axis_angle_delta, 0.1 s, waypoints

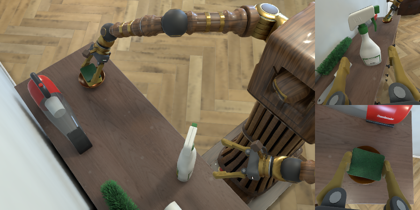R 579 -646 865, 60 -6 -80, -10 -100 0, 78. L 473 11 994, 50 -80 -35, -85 -53 1, 100. Camera 831 174 1919, -30 -41 -86, -78 63 -3

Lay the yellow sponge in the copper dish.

right position: 0.0 -0.1 -0.9; rotation: 0.35 -0.89 -0.27 0.6; gripper: 7.7
left position: 0.0 0.0 0.0; rotation: -0.11 -0.98 -0.16 0.4
